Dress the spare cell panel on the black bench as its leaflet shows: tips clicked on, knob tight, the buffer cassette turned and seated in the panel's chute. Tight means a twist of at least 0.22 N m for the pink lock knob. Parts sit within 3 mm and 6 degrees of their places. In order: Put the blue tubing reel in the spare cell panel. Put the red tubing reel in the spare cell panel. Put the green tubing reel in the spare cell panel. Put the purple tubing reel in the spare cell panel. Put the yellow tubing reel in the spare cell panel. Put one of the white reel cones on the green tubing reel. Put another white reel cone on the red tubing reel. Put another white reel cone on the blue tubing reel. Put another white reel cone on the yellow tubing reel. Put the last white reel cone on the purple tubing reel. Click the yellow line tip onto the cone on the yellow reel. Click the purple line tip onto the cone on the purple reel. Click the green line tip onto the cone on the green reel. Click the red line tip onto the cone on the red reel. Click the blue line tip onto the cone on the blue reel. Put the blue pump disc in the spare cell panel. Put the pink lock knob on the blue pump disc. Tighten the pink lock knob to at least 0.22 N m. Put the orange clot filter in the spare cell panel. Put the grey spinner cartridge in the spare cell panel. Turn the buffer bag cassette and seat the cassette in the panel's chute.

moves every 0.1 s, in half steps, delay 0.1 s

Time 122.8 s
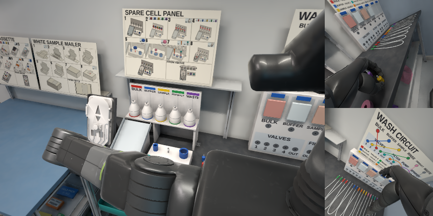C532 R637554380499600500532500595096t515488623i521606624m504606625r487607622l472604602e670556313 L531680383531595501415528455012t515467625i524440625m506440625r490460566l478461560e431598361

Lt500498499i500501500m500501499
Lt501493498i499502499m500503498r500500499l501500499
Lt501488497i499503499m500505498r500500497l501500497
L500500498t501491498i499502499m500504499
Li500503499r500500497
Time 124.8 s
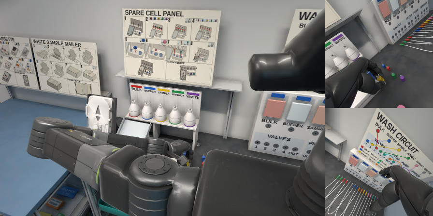C532 R637554380499600500532500595096t515488623i521606624m504606625r487607622l472604602e670556313 L520657405525596511443524421009t515465624i523442625m506442625r490457556l478458551e426585357

L473456562499460502500
L473454562499462502500
L473454562497462503500
L476454563497462503500t500489497
L475454561499462502500
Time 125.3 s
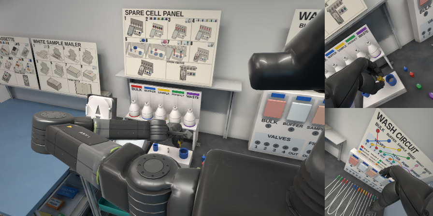C532 R637554380499600500532500595096t515488623i521606624m504606625r487607622l472604602e670556313 L513647421519597516473521406009t515465624i523442625m506442625r490457556l478458551e427582359

L473454562499460502500
L473454562499460502500e524480531
L474454564499462502500e526482531
L474452564499462504500e528480534
L473454562497462505500e530484534
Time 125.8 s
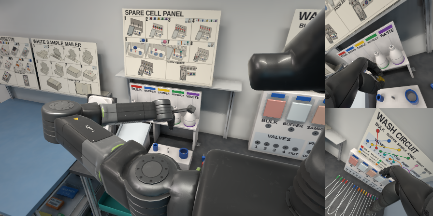C532 R637554380499600500532500595096t515488623i521606624m504606625r487607622l472604602e670556313 L506636437512597519505519402008t515465624i523442625m506442625r490457556l478458551e432579366

L473454562499460502500
L473454562499460502500
L471452562499460502500t499490497
L473452562499462502500
L473452562499462502500
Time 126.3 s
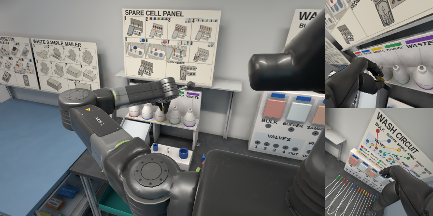C532 R637554380499600500532500595096t515488623i521606624m504606625r487607622l472604602e670556313 L499625454503598519537517409008t515465624i523442625m506442625r490457556l478458551e441575374

L481468558499468502500
L490488556499476502500
L497504542500488502500
L501504520
hold
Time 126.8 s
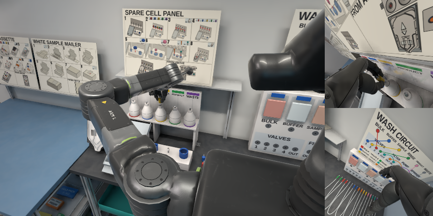C532 R637554380499600500532501595096t515488623i521606624m504606625r487607622l472604602e670556313 L495621467498598518555516418008t515465624i523442625m506442625r490457556l478458551e452573382

hold
hold
hold
L500498498500498500500
L501502498500498502500e504492501
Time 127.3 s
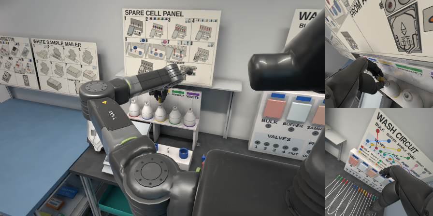C532 R637554380499600500532500595096t515488623i521606624m504606625r487607622l472604602e670556313 L495621467498598518555516418008t515465624i523442625m506442625r490457556l478458551e452573383

L501506498503500505500
L503508497506500507500
L501510498503500505500
L501514498
L500514498
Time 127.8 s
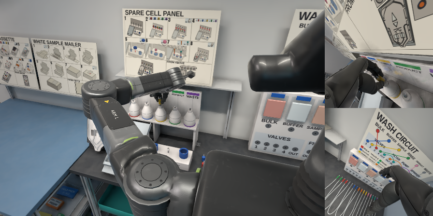C532 R637554380499600500532500595096t515488623i521606624m504606625r487607622l472604602e670556313 L495623467494598520555520419008t515465624i523442625m506442625r490457556l478458551e453573383

L500512498
hold
hold
L500504498t500487496m500507497
L500506498t501480492i499508497m500510495
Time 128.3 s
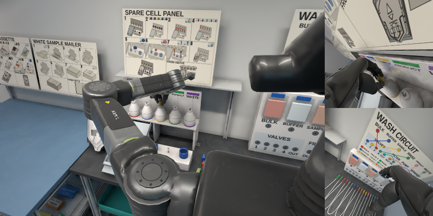C532 R637554380499600500532500595096t515488623i521606624m504606625r487607622l472604602e670556313 L495625467494598520555520419008t515465624i523442625m506442625r490457556l478458551e454574383

L500510498t501479492i499509497
L498512499t501478491i499510497m500512494
L498514499t501479492
L498516500
hold
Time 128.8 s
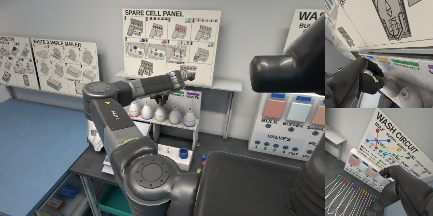C532 R637554380499600500532500595096t515488623i521606624m504606625r487607622l472604602e670556313 L496625467494598521555521419006t515464624i525443625m507442625r490457556l478458551e454574383

hold
L498510500
L498504500
L498498500
L498494500
hold
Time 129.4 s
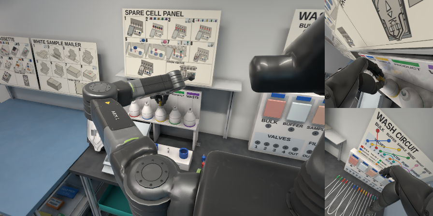C532 R637554380499600500532500595096t515488623i521606624m504606625r487607622l472604602e670556313 L496625467494598520555520419007t515464624i525443625m507442625r490457556l478458551e454574383

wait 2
Lt500489496i499504498m499506497
L500498500t500501500i500501500m500501500
Li500499500m500499500
L500496498t500501500i500498500m501498500
L499478496t500501500i500497500m500497500
L496456491500502500500t500502500i500497500m500497500
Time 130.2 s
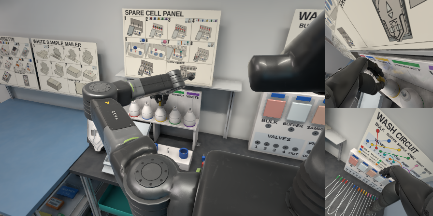C532 R637554380499600500532501595096t515488623i521606624m504606625r487607622l472604602e670556313 L495625467494598520555520419011t515467624i525442625m507440625r490457556l478458551e454574383

L486446466502506500500t500508500i500491500m500492500r500502504l500501503
L482454439502514500500t500513500i499486500m500487500r500501503
L495482427501526498500t500513500i499485500m500487500r500502507l501502506e438494455
L519510430501534498500r500500504l500501503
L537528436500538498500r500500504l500500503
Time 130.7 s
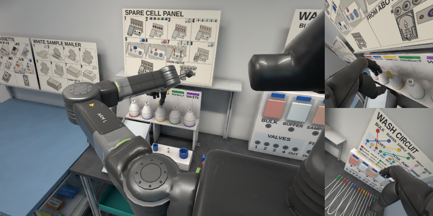C532 R637553380499600500532500595096t515488623i521606624m504606625r487607622l472604602e670556313 L494616456497598522544521413039t515480625i524426625m507426625r490459561l478460555e444572377

L541534437500540498500r500500502l500500502
L541532439501542498500r500500502
L539532438501542498500
L538532436501540496500r500500502l501500501
L538534434501540496500r500501501
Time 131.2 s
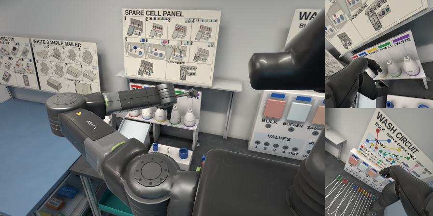C532 R637554380499600500532501595096t515488623i521606624m504606625r487607622l472604602e670556313 L504625441506597522512522403044t515483624i524424625m507424625r490459564l478460558e435575369

L538538436501540496500r500501501
L541542437501540498500l500501501
L541544437501542498500
L539546438501540496500
L539550438501540496500
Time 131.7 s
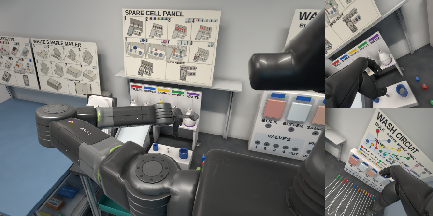C532 R637554380499600500532501595096t515488623i521606624m504606625r487607622l472604602e670556313 L514635426516597520479523405044t515483624i524424625m507424625r490460566l479461559e430579363

L539554440501540498500
L539556440501540498500e500510500
L539556440501540498500
L539558440501540498500
L539560440501540498500
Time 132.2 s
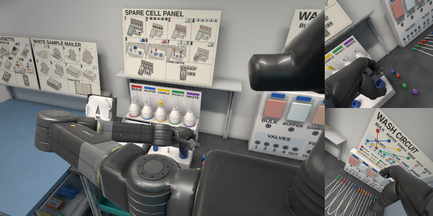C532 R637554380499600500532500595096t515488623i521606624m504606625r487607622l472604602e670556313 L524649410524596514448525418044t515483624i524424625m507424625r490460566l479461559e429583361

L539560440501540496500
L536560444501538496500
L527562459501528498500
L516560474502516500500
L507540486500508500500
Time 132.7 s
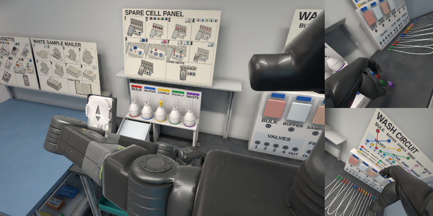C532 R637554380499600500532500595096t515488623i521606624m504606625r487607622l472604602e670556313 L533667397529595507426527438044t515483624i524424625m507424625r490460566l479461559e433591365

hold
hold
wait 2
L500498500
L500496502
hold
